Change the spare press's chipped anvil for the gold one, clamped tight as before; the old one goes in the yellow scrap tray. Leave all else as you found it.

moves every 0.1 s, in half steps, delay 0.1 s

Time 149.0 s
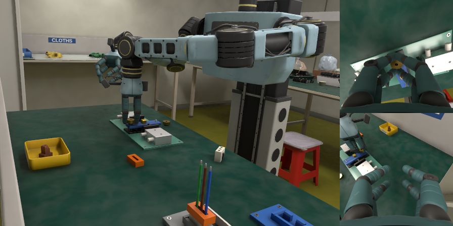C516 R442545526481559421403500524024t519480631i519520631m481521631r481480631e510535615 L474569470500600500516500599000t519503629i519496630m481498630r481505630e541507434

L503498501500652500500
L503496501500652500500
L502496499500652500500
L504496499502652499500
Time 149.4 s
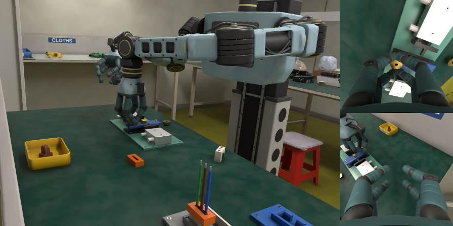C516 R442545526481559421403500524024t519480631i519520631m481521631r481480631e510534615 L474569470500600499581500559000t519502628i519495631m481498630r481505630e541506434

L504498499502652499500
L504498499500652500500
L502496499500626500500
L503496501500578500500
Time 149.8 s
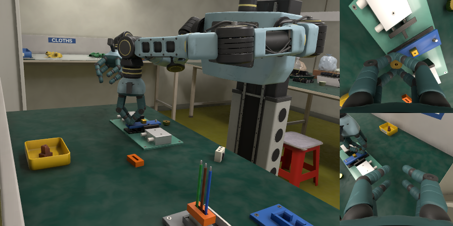C516 R442545526481559421403500524024t519480631i519520631m481521631r481480631e510534615 L474569470500600500597500476000t519502628i519495631m481498630r481505630e541506433

hold
hold
hold
Lt500492496i500520488m500517490r500482489
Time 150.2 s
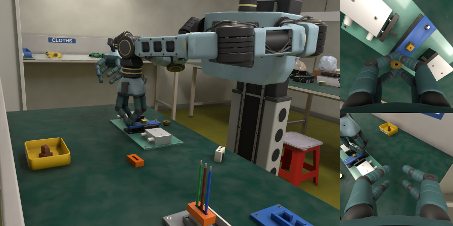C516 R442545526481559421403500524024t519480631i519520631m481521631r481480631e510534615 L474569470500600500593500462000t519502628i519494631m481498630r481505630e541506433

hold
Lt499494498i500517491m500513493r500485492
hold
L504496501
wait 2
